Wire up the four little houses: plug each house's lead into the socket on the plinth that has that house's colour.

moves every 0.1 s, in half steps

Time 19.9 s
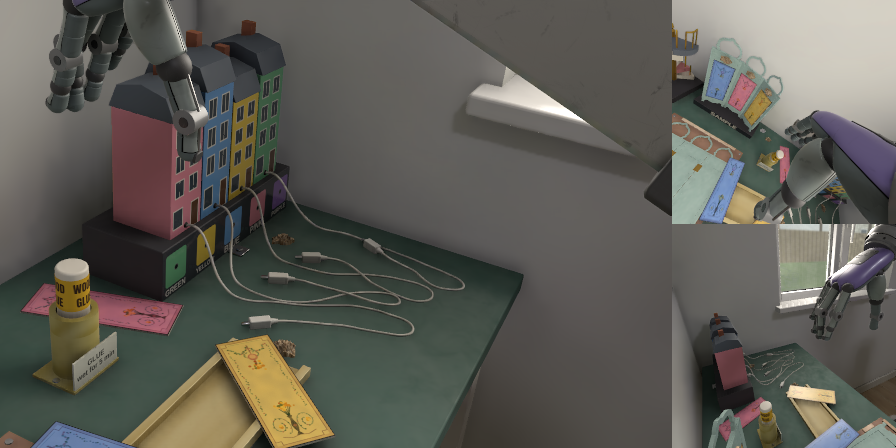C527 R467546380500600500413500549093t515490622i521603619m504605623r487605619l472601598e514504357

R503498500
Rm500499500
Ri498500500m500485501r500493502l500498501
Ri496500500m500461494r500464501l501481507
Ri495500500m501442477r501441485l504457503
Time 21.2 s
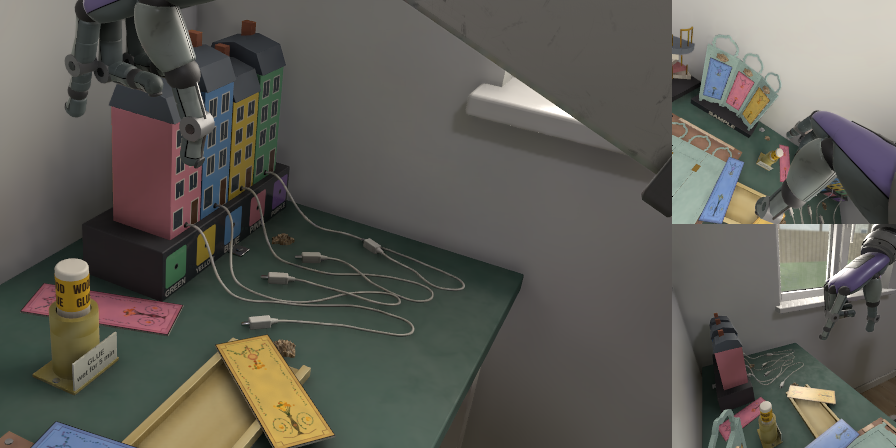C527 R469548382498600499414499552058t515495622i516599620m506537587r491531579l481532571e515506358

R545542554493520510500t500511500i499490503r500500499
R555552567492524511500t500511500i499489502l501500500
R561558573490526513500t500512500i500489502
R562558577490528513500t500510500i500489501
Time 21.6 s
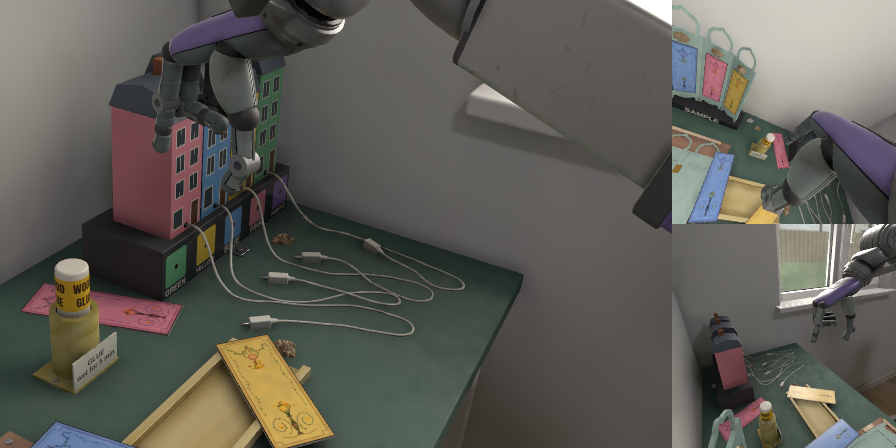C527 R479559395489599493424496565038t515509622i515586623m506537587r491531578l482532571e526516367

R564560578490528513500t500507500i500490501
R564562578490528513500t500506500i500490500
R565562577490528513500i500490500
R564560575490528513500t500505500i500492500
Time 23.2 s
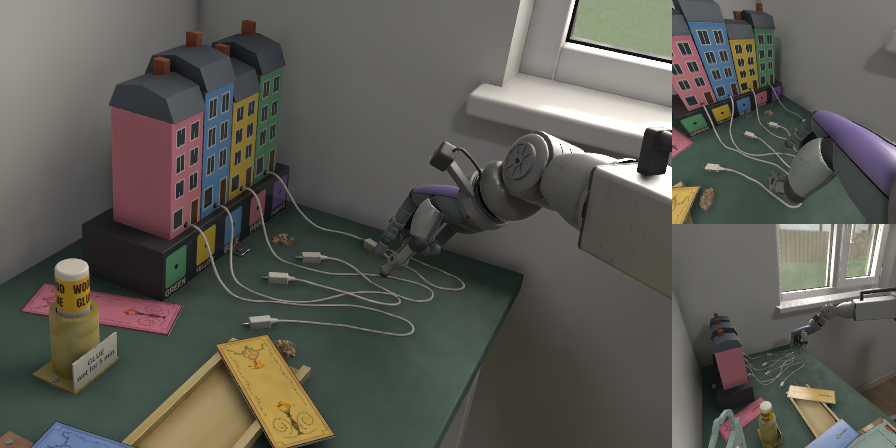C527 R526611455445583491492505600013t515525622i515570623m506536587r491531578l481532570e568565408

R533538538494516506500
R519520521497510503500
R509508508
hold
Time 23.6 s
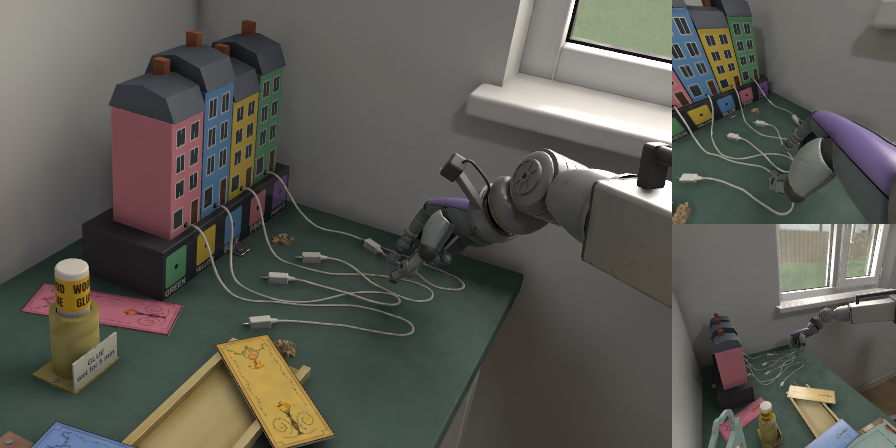C527 R530615460443582493499507600013t515525622i515570623m506536587r491531578l481532570e571570412

R500498500500500500500
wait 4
R500496497
hold
hold
R501498499
hold
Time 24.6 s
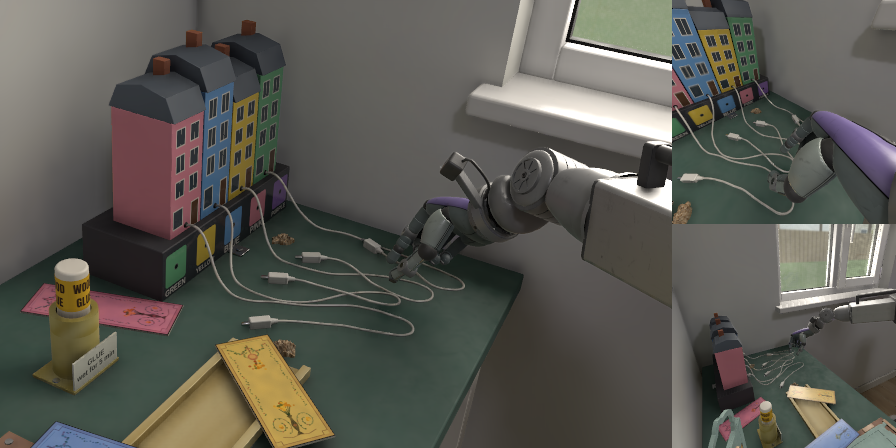C527 R530615459442581493498507600013t515525622i515570623m506536587r491531578l481532570e571570412

hold
B501500500
B510500500
B524500500
B537500500
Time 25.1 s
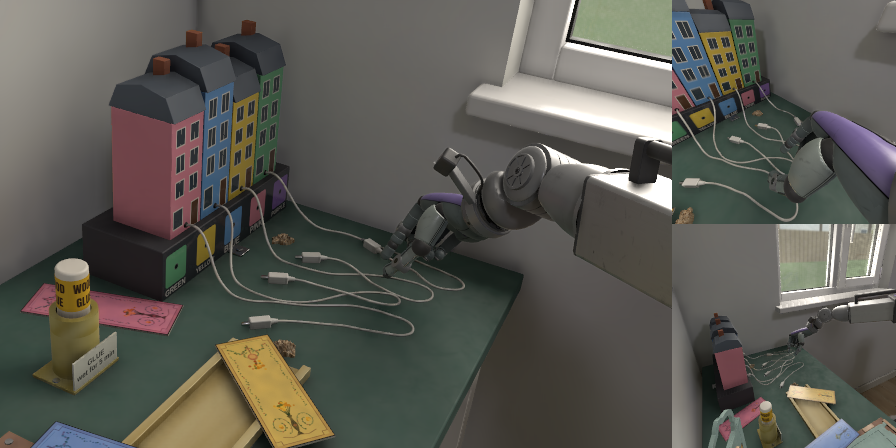C527 R526614461442581493498507600013t515525622i515570623m506536587r491531578l481532570e567570414

B544500500
B545500499
B541500499
B530500500
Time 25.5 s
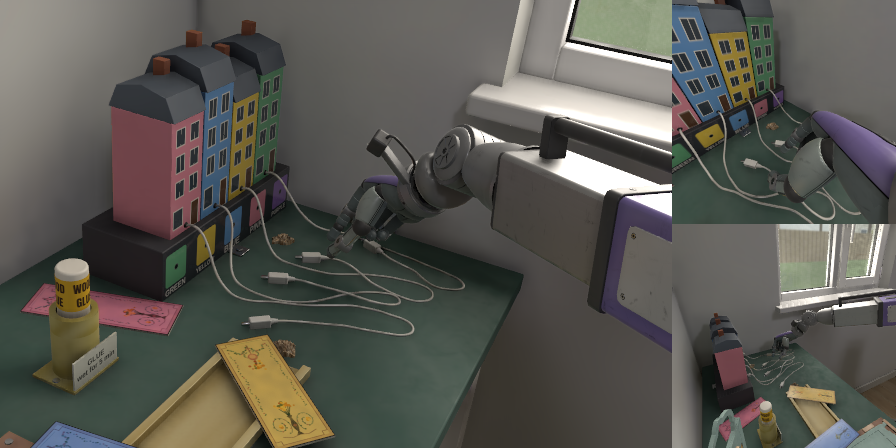C527 R509615471443582493499507600013t515525622i515570623m506536587r491531578l481532570e551570424

B516500500
hold
hold
hold
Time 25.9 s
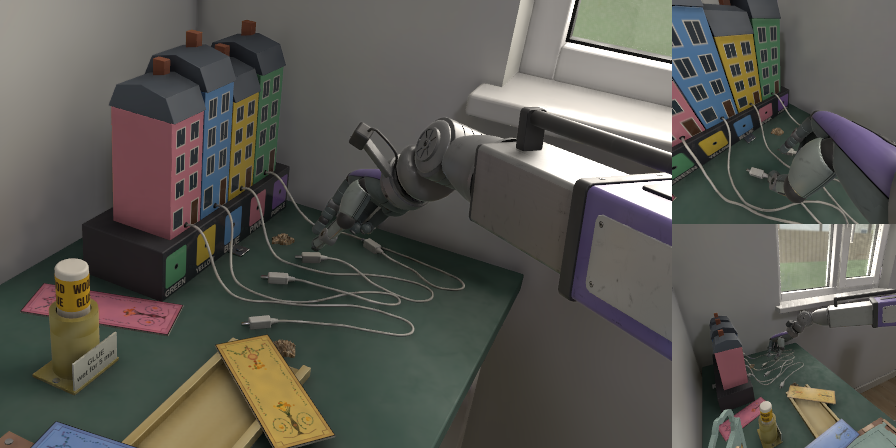C527 R506615473442581493499507600013t515525622i515570623m506536587r491531578l481532570e548570425

hold
hold
hold
R491512497500498500500t500501500
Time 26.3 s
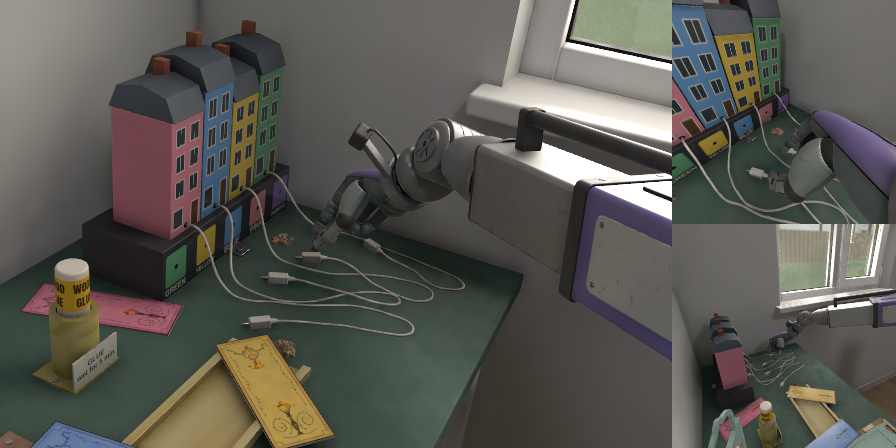C527 R506615473442582493499507600013t515525622i515570623m506536587r491531578l481532570e547570426

R479526496500496500500t500504500i500497500
R466540495500494500500t500505500i500496500
R463546495500494500500t500505500i500496500
R466548495t500502500i500497500
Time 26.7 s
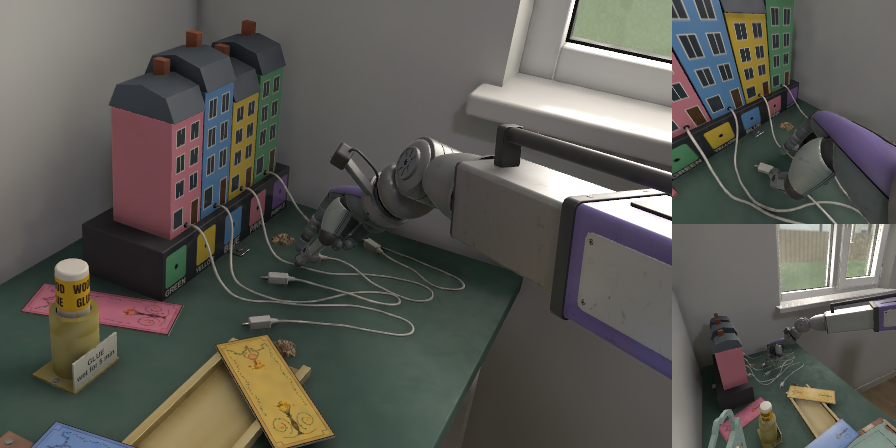C527 R500622472443582491495507600007t515529622i515567623m506536587r491531578l481532570e543576427

R474544498501498499500t501511497i502488498m500500498r500500499l501500499
R484538496500498500500t500501500i500498500m500501500r500500501l501501500
R490526496t500506498i501493499m500500499r500500499l501500500
R496514499t499497501i499504500m500500501r500500501l500500501
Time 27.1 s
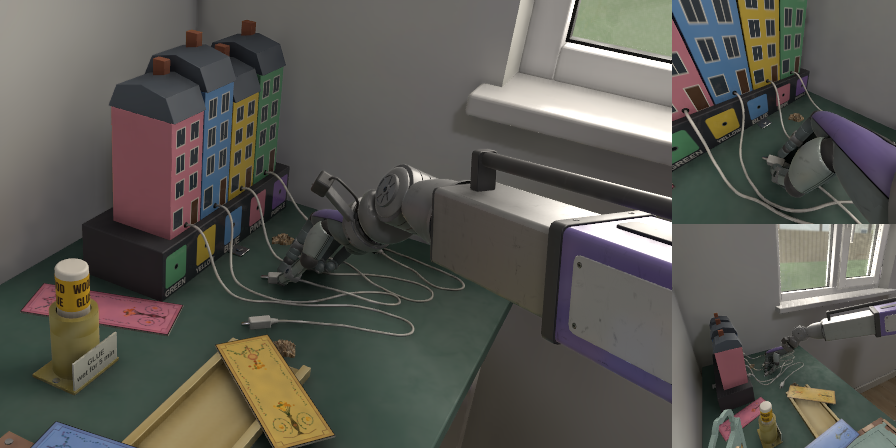C527 R496630472443582490494507600000t515534621i516561622m506536586r492531578l482532570e540583427

R499506499l500500501
Rt499497501
Ri499505501
Rt499497501r500500499
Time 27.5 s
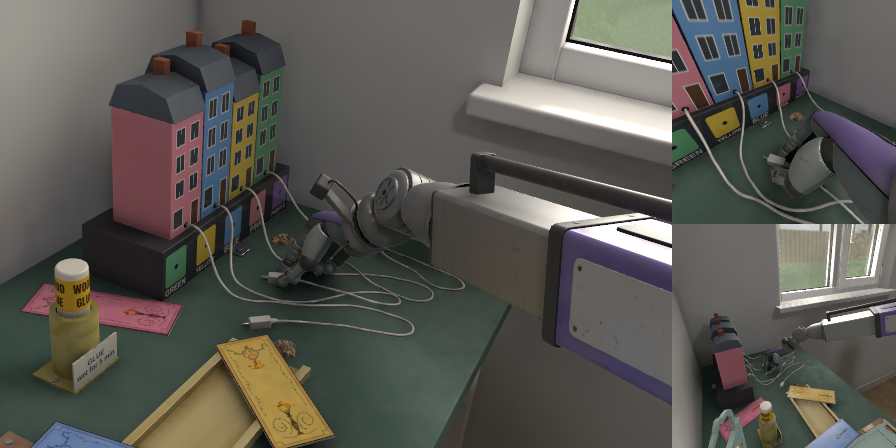C527 R496630472443581491494507600000t515534621i516560622m506536587r492531579l482532571e539583427

Ri499505501
Ri499506501
Rt499498501i499503500
Rt499503501i500498500
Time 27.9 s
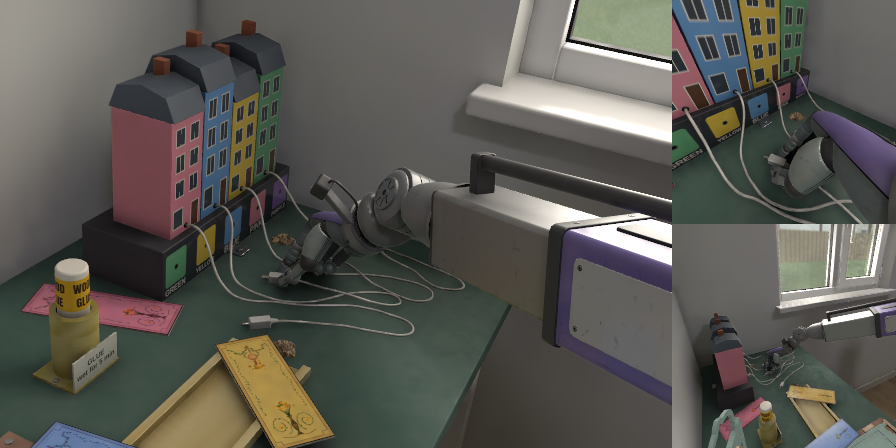C527 R496630472443581491494507600000t515533622i516561622m506536587r492531578l482532571e539583427

Rt500504501
Rt500505500i500503500
Rt499506500i500501500
Rt500506498i501495499l501500500
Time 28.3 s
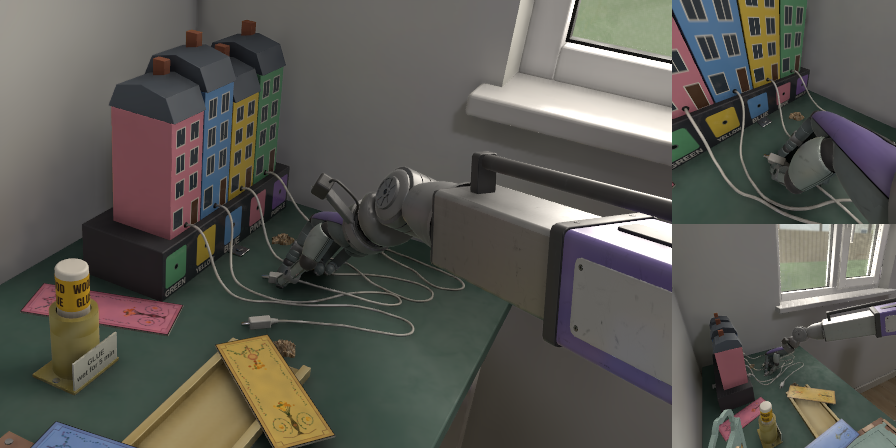C527 R496630472443581490494507600000t516535623i516561622m506536587r492531578l482532571e540583427

Rt500513494i502487496m500499496r500499496l501500497
Rt501519491i504479493m500498496l502499496
Rt501520491i503479493m500498496r500499496
R499490499501508499500m500498496r500499496l502500496
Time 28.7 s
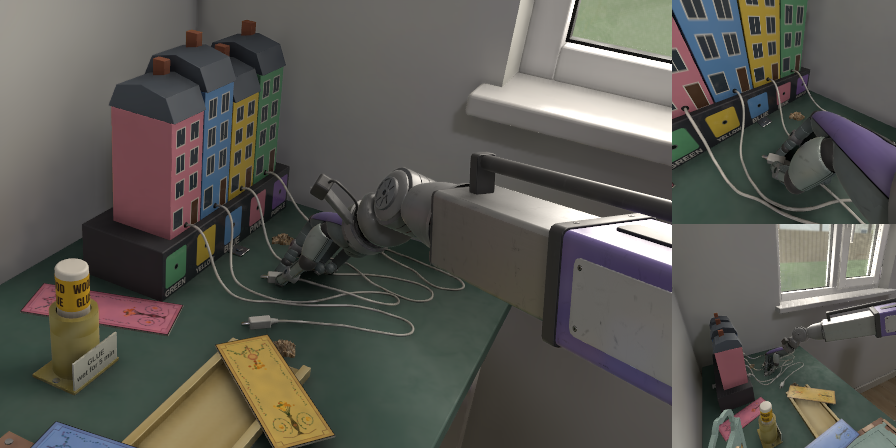C527 R496631472443582490494507600000t517538621i519559622m507535583r492530575l483531567e539583427

R499472499501518499500m500498496r500499496l502499496
R500452500500530500500t502519492i503482494m500499496r500499496
R500442500500536500500t501513495i502489497m500499496r500499496l501499496
R495448514500540500500t501512495i502490497m500499496r500499496l500499496
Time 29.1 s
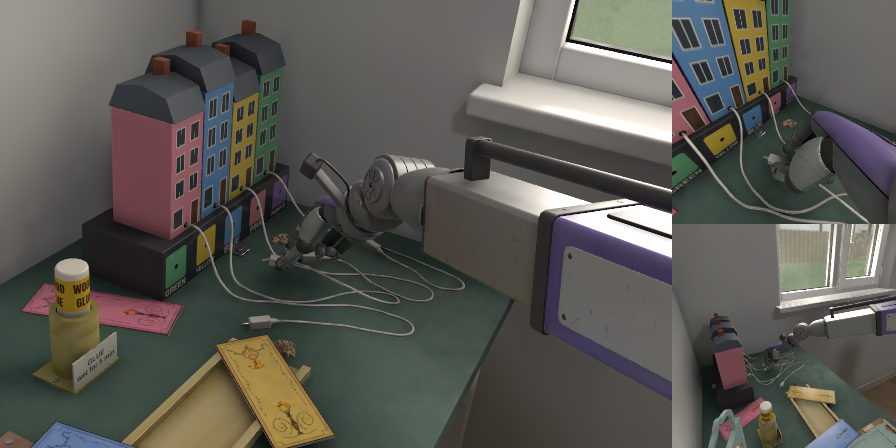C527 R496623472443582501512507599000t516537622i516558621m507533579r492529571l484530562e535576422

R491466533500542500500t502515494i502488496m500499496r500499496
R482490547501538501500t502518492i502486495m500499496r500499496l500500498
R474508550501534501500t503519491i503483494m500499496r500499496
R465516542500522500500t502520491i503481493r500500496l501501499
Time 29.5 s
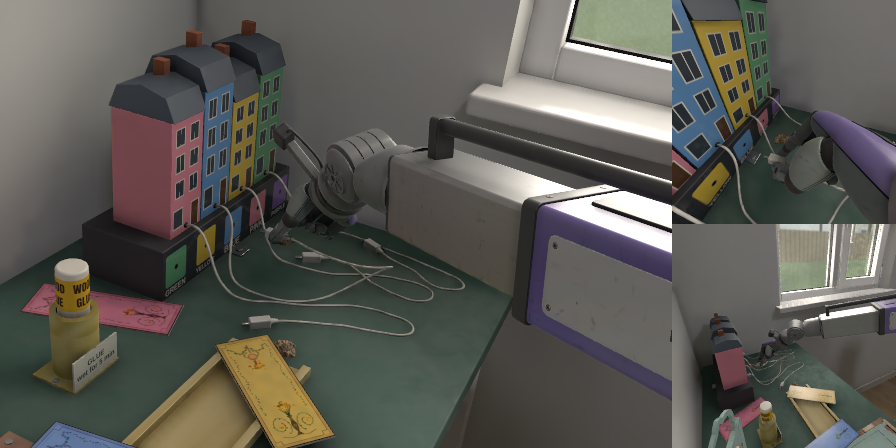C527 R492620481444582516537507593000t516538621i516559622m507532574r492528567l483530559e525574425

R465518530t502518492m500500497l501501499
R475512517t502511496i502487496l500501499
Rt501507498i501492498m500501498r500500497
R499498499
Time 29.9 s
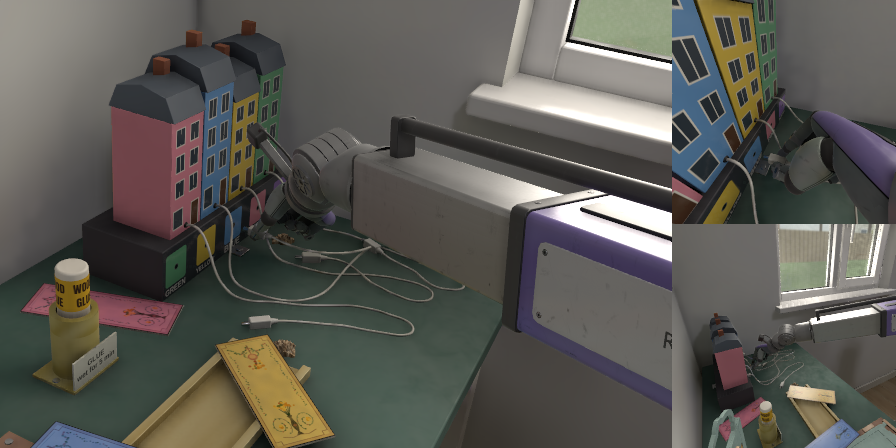C527 R487622486445582518541507591000t516537621i516559622m507532571r492528565l483531557e519576429

Rr499501498
hold
hold
R496498501
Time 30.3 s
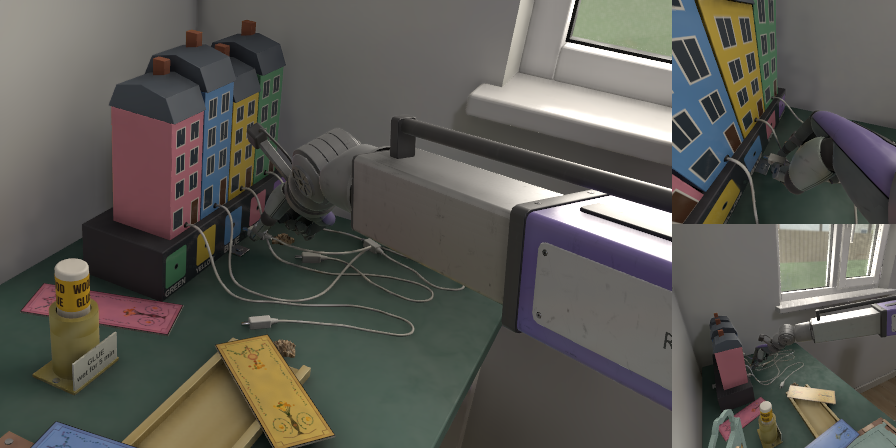C527 R487622485445582518541507591000t516537622i516559622m507532570r492529564l483531556e519576429

R489498503501502499500
R486498506
R486498506500500500500
R486498506
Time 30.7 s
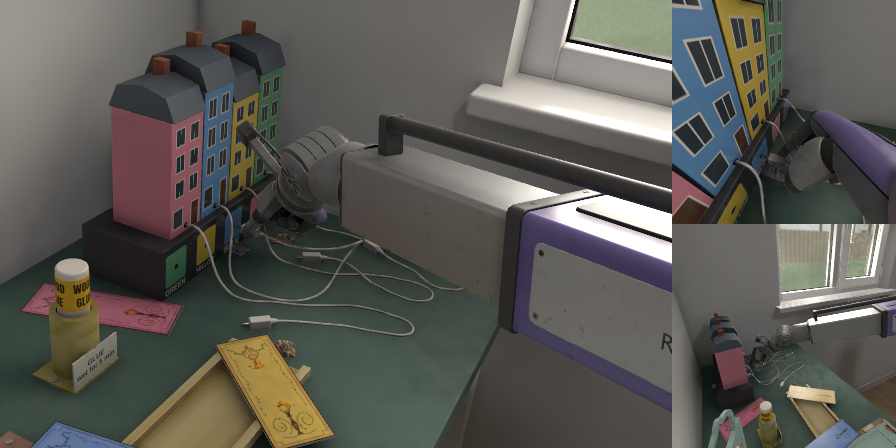C527 R484622487446582518541507591000t516537622i516559622m507532570r492529564l483531557e516577430

R485498505
R490498502
Rt503509497i501490498
Rt504511496i502488497
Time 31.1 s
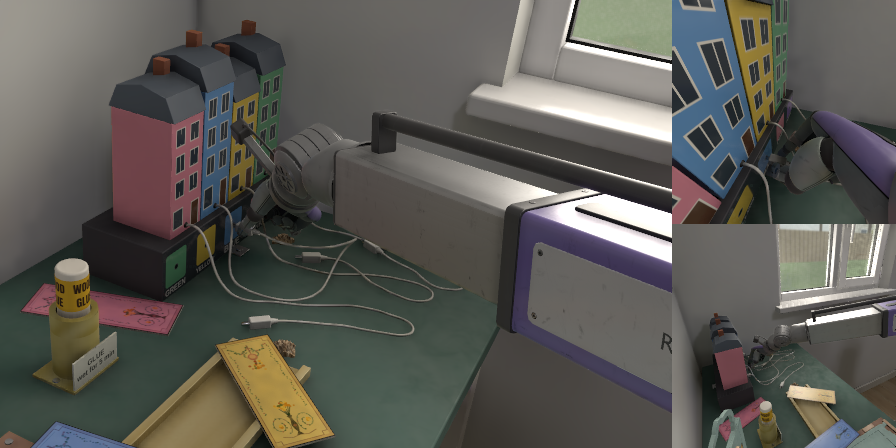C527 R482622487446582518541507591000t515537622i516559622m507532570r492529564l483531557e514576431

Rt504513495i502486496
Rt503516493i502485495
Rt503518492i503483494
R497500500500502500500t505527486i505474489m500500501l501500502
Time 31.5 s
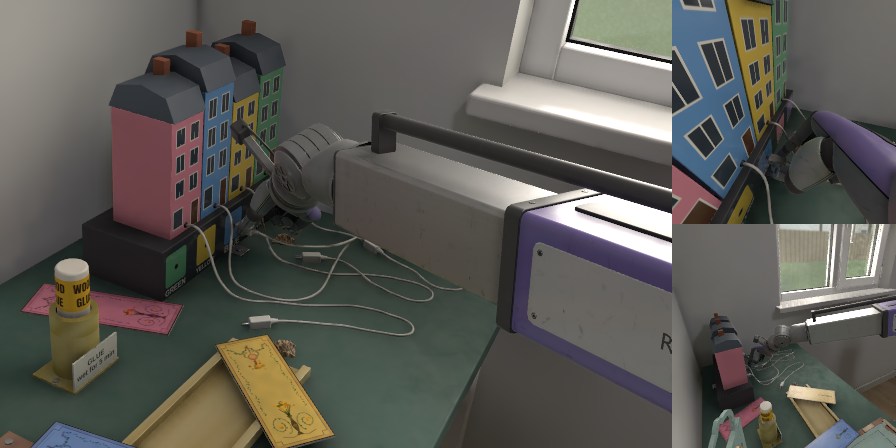C527 R482622487446582518541507591000t516537621i516559622m507532570r492529564l483531557e514577431

R493500499500508500500t507539475i509460477
R487500499500514500500t508541472i510458474r500500499l501500501
R486502500500516500500t508541472i510457473
R484502502500518500500m500500499
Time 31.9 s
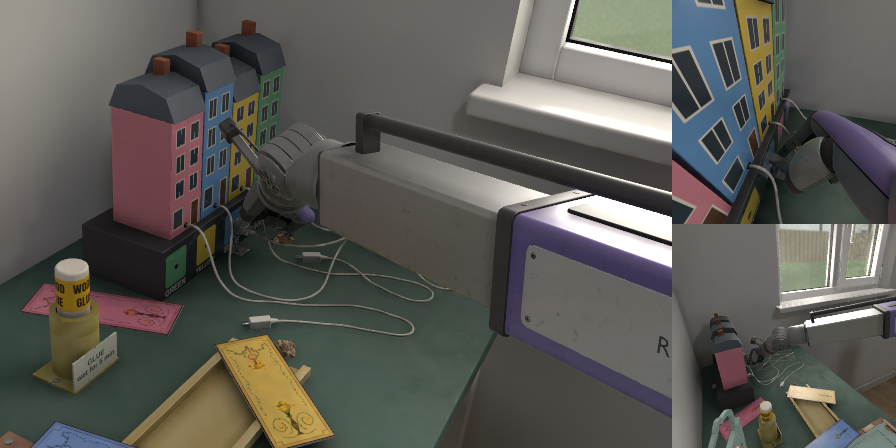C527 R481623487448582523550507587000t515539621i516559622m507532571r492529564l483531557e510577430

R486502500500518500500
R483502500500516500500t509539473i510455472l501500500
R480504503t511538475
R479506505
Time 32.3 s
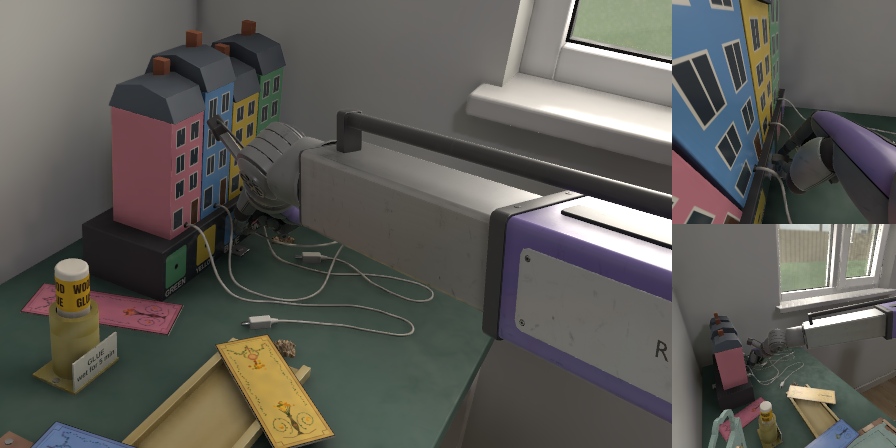C527 R480622487450582528557507582000t512542619i516561622m507532570r492529564l483531557e505577429

Rt510537474
hold
hold
hold
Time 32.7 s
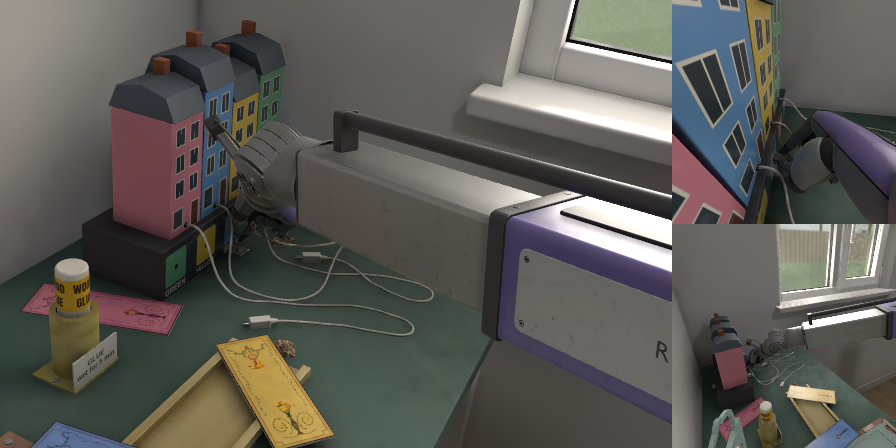C527 R479622487450582528558507581000t510544618i516563622m507532570r492529564l483531556e505577429

R494504503
R501500501t510529482i509457478
R503500500t509525486i508462483
R504498499t508523488i507466485
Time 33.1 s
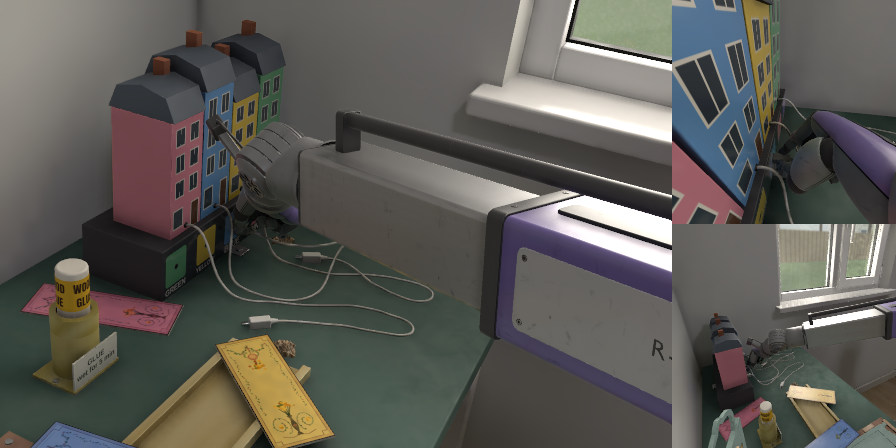C527 R479622487450582528557507582000t511543619i516562622m507532570r492529564l483531556e505577429

R503498500t507521490i506468488
Rt506520490i505471489
R501498499t506519491i505473490
Ri504476491
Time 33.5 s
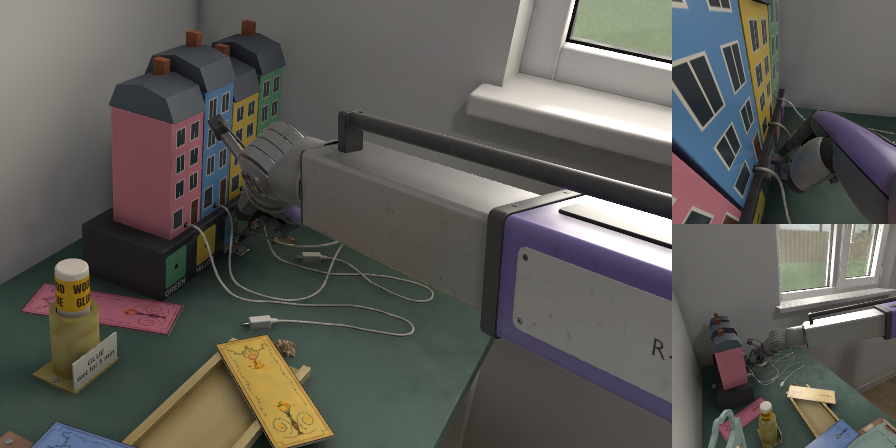C527 R480622487450582528557507582000t512540620i516561622m507532570r492529564l483531556e506576429

Rt506519491i504477492
R500498500t503510496i502488497
R501498501t499500500i501500500r500500499l501500500
R503498503t500499500r500500499l499500500
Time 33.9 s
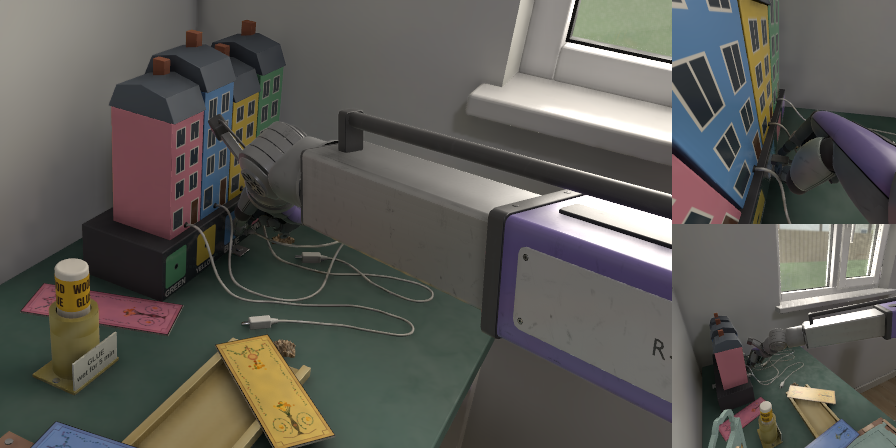C527 R480622487450582527557507582000t511539621i517562622m507532570r492529564l483531556e506576429

R504498501i500501500r499500500l500500501
R508490500t501500499r499500500l500500501
R517476494t501500499i499501500r500500501l501500500
R531466491500498500500t501496500i499505501m500500501l501500501
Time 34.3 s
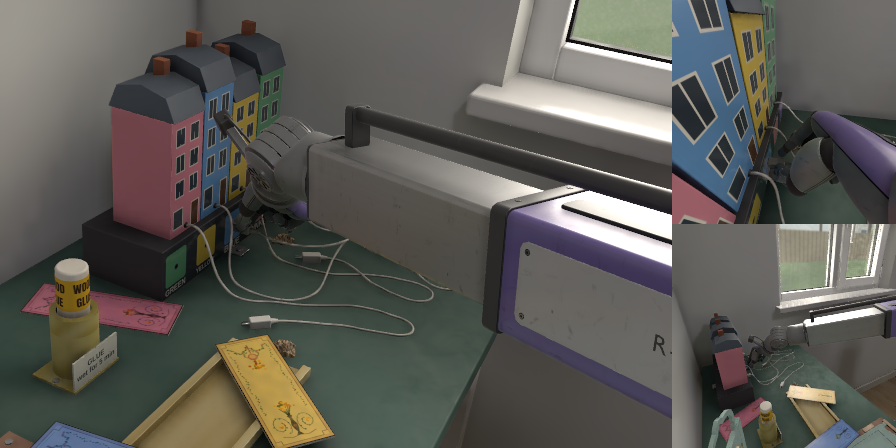C527 R482620487450582527557507582000t512538620i516562622m507532570r492529565l482531557e508575429

R544464489500492500500t502490501i499508501m500500503r500500505l500500506
R551476493500482500500t502488502i499508501m500502511r499502509l500500505
R554490499500470500500t502491501i499504500m500501507l500501509
R554502505500464500500m500503511r500501506l500501504
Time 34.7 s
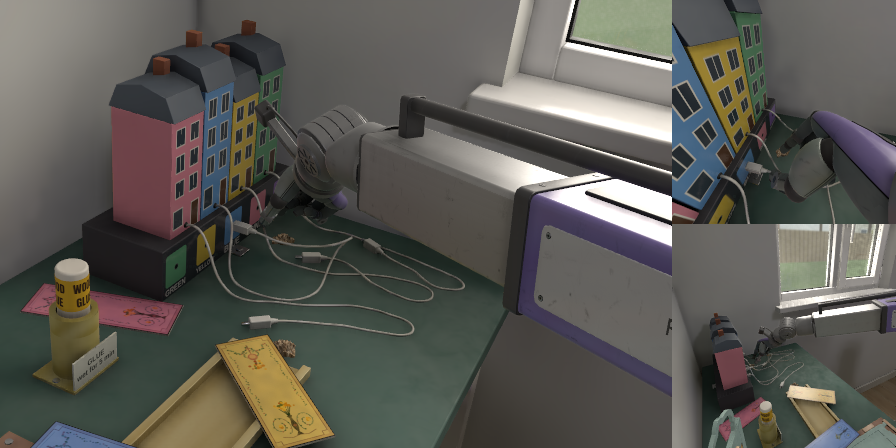C527 R492616486447582520544507590010t514526622i515570623m507534578r491530573l482531564e520571428

R555508506501460501500t501498500m500502507r500501505l500502507
R554510507501460501500m499502507r500501503l500501506
R554508507500460500500r500501503
R554508507500460500500l500500502
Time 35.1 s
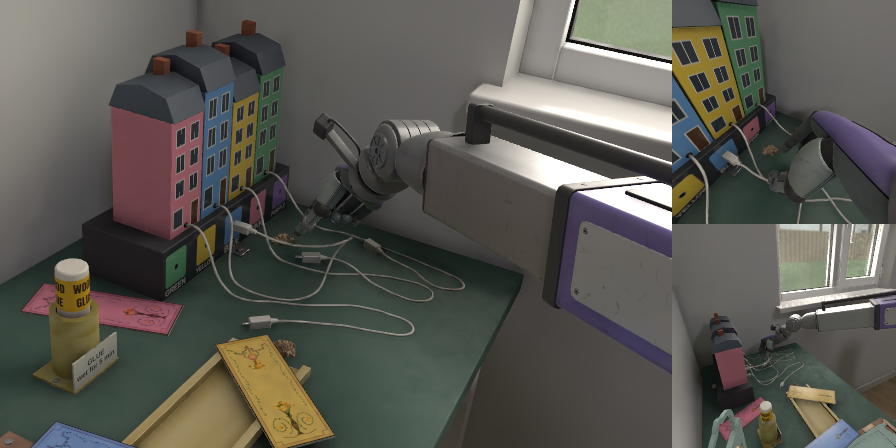C527 R502618487443582505518507598013t515525622i515570623m506536586r491531578l482532570e537572433

R553508509500460500500m500501501l500500501
R548508508501462501500
R543506505501466501500
R533504504500476500500
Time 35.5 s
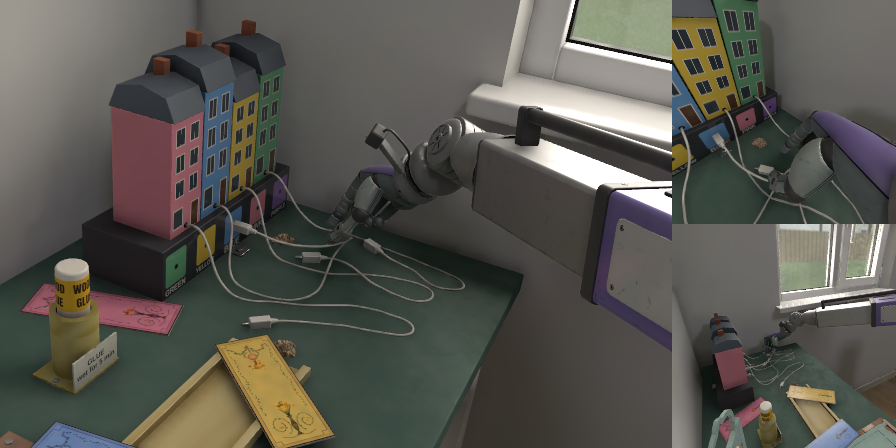C527 R512620488443582491493507600013t515525622i515570623m506536587r492531578l482532570e551574441

R516502501500488500500
hold
hold
hold
R489510497500496500500t500503500i500498500
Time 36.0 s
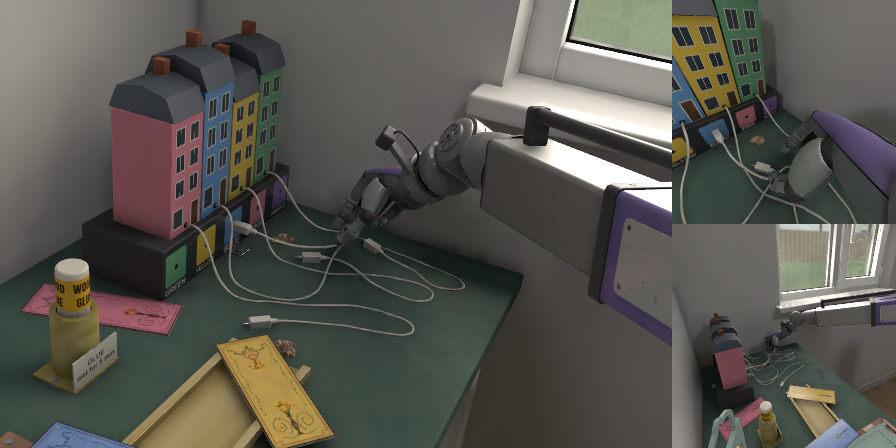C527 R513620488444582489490506599013t515525622i515570623m506537587r492531578l482532570e554575442

R474524498500492500500t500505500i500496500
R467536496500490500500
R470538496500492500500t500504500i500496499
R479534496500494500500t501503499i501496499r500500499
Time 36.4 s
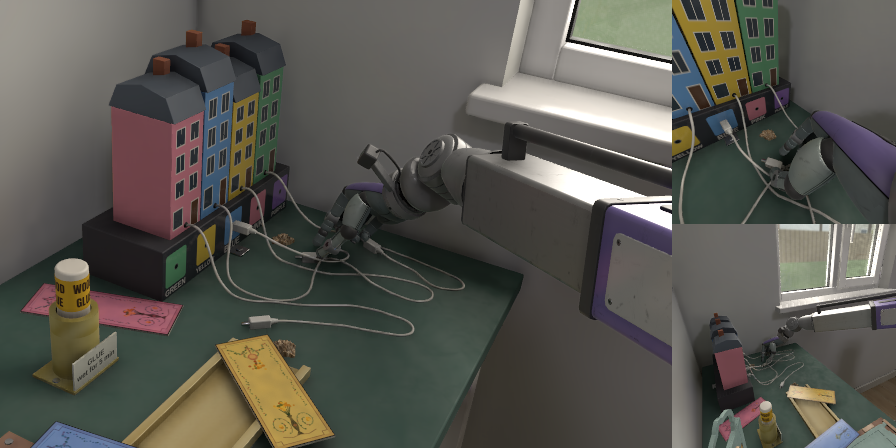C527 R507628488444582486484507599005t515530622i515565622m506537587r492531578l482532570e550580444

R489528497t502517494i503481496m500499497r500499497l501500498
R496516499t500501500i500501500m500499500r500500499l500501501
R499506499i499506501m500500501
Rt501516495i502488496m500500499r500500499l501500500
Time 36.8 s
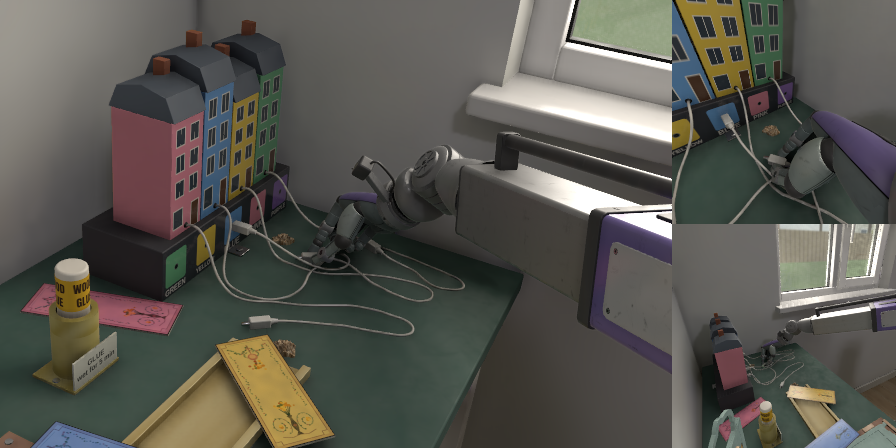C527 R506630487444582485483507598000t515534621i516560622m506536587r492531578l482532570e549584445

Rt503529487i504475490m500498496r500499496l501499496
Rt502522491i503481493
Rt501514495i501488496m500498496r500499496l502499496
Ri501487496m501498496r500499496l502500496
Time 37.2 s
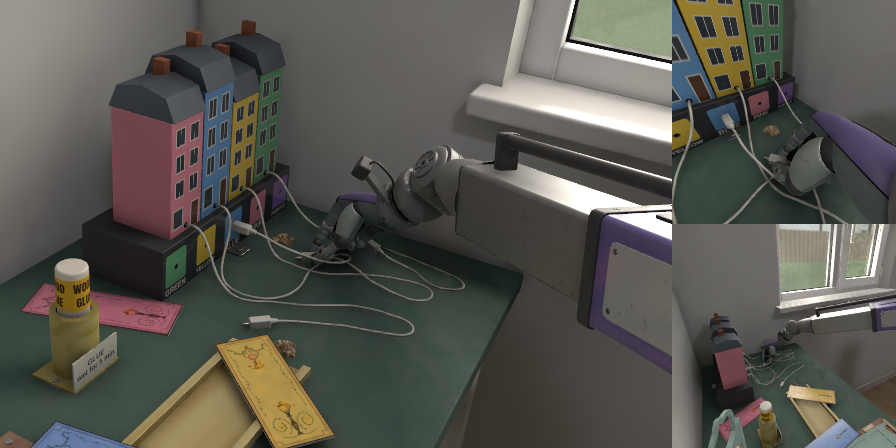C527 R506630487444582485483507598000t515538620i516559622m506534582r492530574l483531565e549584445

Rt502517493i502484495m501499496r500499496l501500496
Ri503483495m501499496r500499496l501499496
R500496500499502499500t503518493m500499496r500499496l500499496
R501482499499510499500t502520492i503481493m500499496r500499496l500500496
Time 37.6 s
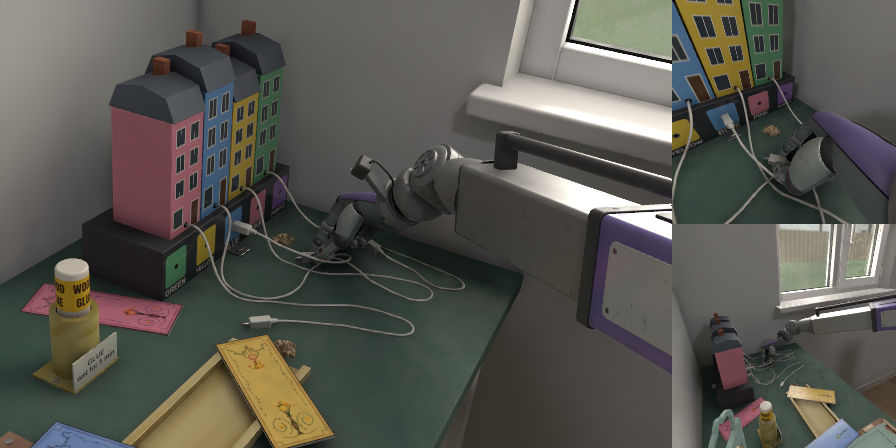C527 R506630487445582485484507599000t515538621i517559622m507533577r492529570l484530560e549584445

R500462497500518500500t503521492i503480493m500499496r500499496
R497442492501528501500m500499496r500499496
R491438480500534500500
R479450461500536500500m500500497r500500497l500500499
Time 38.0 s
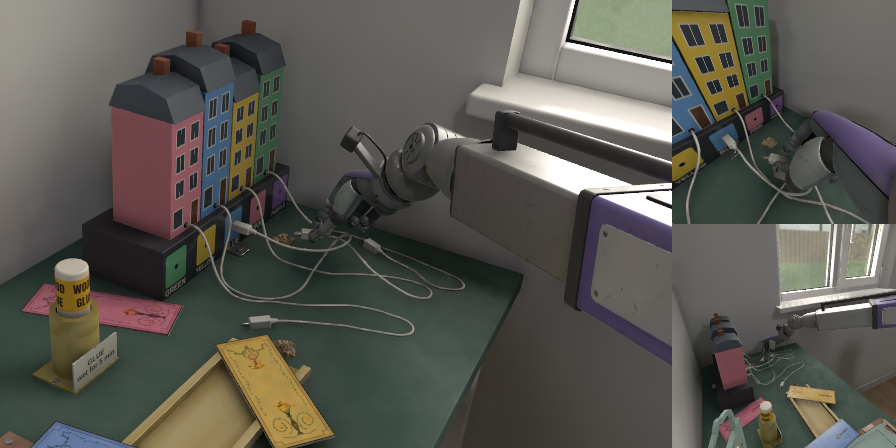C527 R504620485443582497504507600000t515539621i517560622m507532573r492528566l483531557e545575438

R466472443500538500500
R458492434500538500500
R453502433500538500500t503520491m500501498r500501498
R448508439500538500500
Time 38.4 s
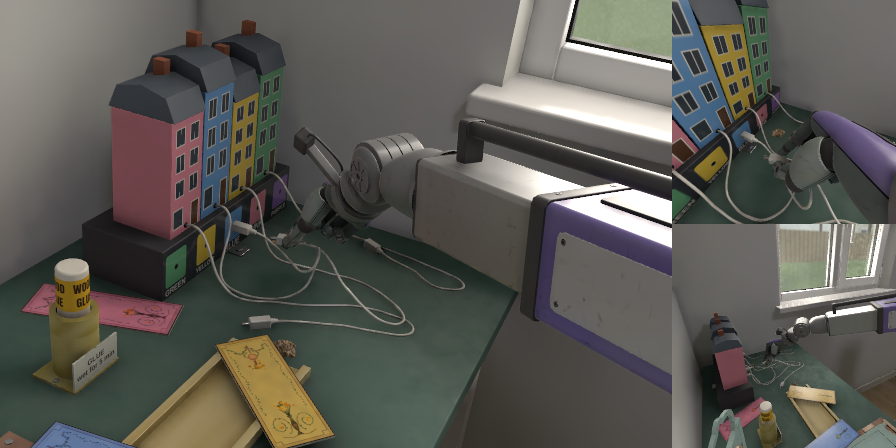C527 R496618473444582511530507595000t515539621i517561622m507532571r492528564l483531556e533572420

R441510452500534500500
R437514473500520500500
R439516491
R449516507
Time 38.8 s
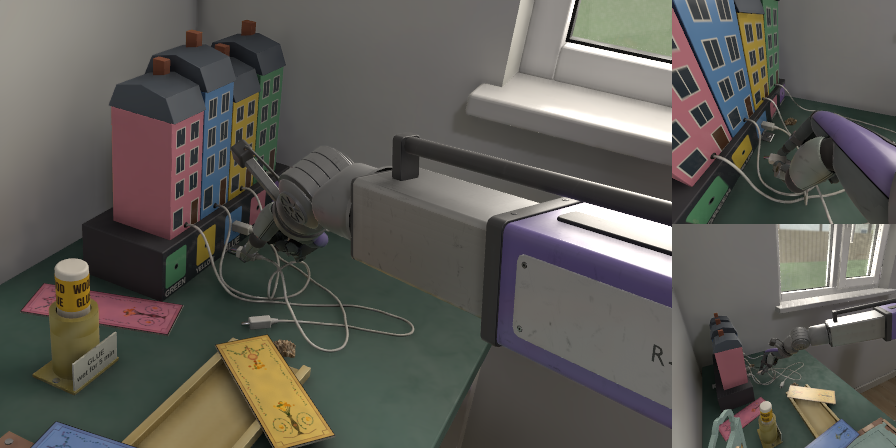C527 R483621468446582518541507591000t515539621i517561622m507533570r492529564l483531556e518575413

R465510511
R482504507
hold
hold
hold
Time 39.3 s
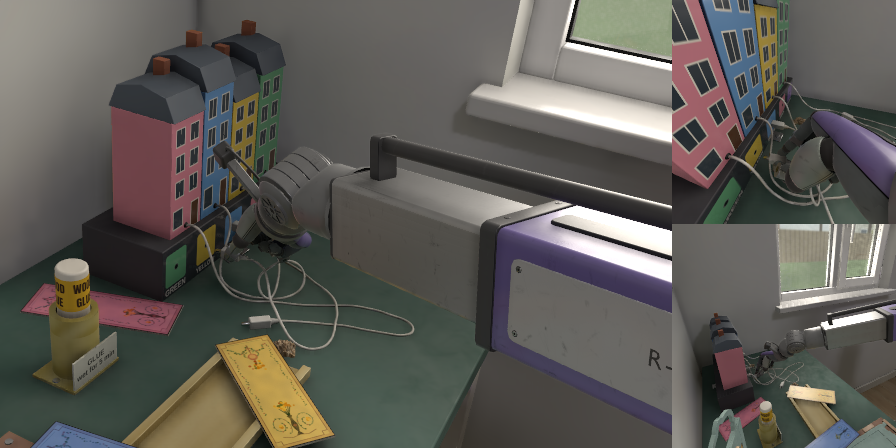C527 R480623470445582518541507591000t515539621i517561622m507533570r492529564l483531556e513576414

hold
hold
R494498503501506501500
R489496506501512501500
R486496506500510500500
